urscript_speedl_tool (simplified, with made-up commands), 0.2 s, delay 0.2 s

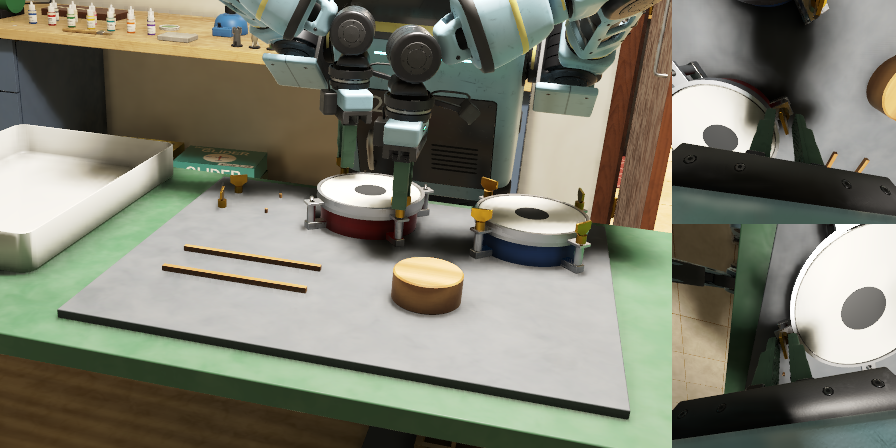R 36 402 1301, 0 100 0, 25 0 -97, 13. L 115 402 1120, 0 100 1, -24 1 -97, 22. Base. Camera 489, 2 37 93, 100 -5 0

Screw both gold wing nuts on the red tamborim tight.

right: speedl(in_tool([0.000, 0.000, 0.004, -0.02, 0.00, -1.09]), a=5)
right: rq_move(147)
left: speedl(in_tool([0.000, 0.000, 0.000, -0.04, -0.01, 1.09]), a=5)
left: rq_move(255)
set_base([0.000, 0.000, 0.00])
